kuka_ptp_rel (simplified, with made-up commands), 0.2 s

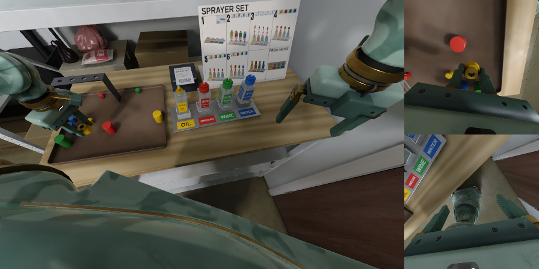R joints 120 43 -95 122 -107 109 -137, 397 -156 202, -1 0 -100, 0 -100 0, 110. L joints 91 113 -92 131 115 -96 -37, 265 480 74, 1 0 -100, -99 -10 -1, 35. Torso joints 280. Base. Head 18 60. Camera 153 21 458, 48 15 -87, 31 -95 0

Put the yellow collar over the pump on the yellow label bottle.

R: PTP_REL {A1 0.15, A2 0.00, A3 0.09, A4 0.07, A5 0.08, A6 0.11, A7 0.04}
L: PTP_REL {A1 -2.29, A2 -6.78, A3 8.93, A4 2.12, A5 6.80, A6 -6.84, A7 28.57}
L: GRIP(0.5)
